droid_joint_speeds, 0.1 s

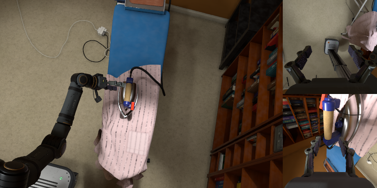R joints 29 4 71 -44 -76 -15, 638 -415 164, 32 -73 -60, -11 60 -79, 56. L joints 27 107 118 120 -90 -142, 395 344 499, 23 -16 -96, 15 -97 20, 106. Torso joints 902. Camera 95 -571 1465, 38 2 -92, 24 -97 8

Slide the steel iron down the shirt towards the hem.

[0.09, -0.25, 0.22, -0.03, -0.39, -0.20, 0.47, -0.01, 0.01, 0.00, 0.01, 0.01, 0.00, 0.00, 0.000]
